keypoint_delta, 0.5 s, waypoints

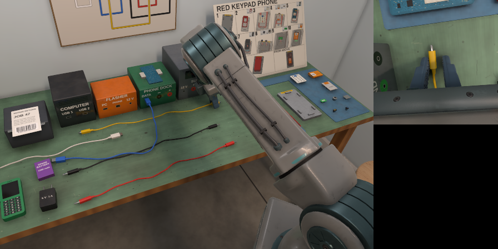R 136 703 875, 31 94 12, 36 0 -93, 21. Base. Camera 718, 4 68 73, 100 -5 0

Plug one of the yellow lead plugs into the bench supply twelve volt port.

R500480490504500486491501526 B500500500
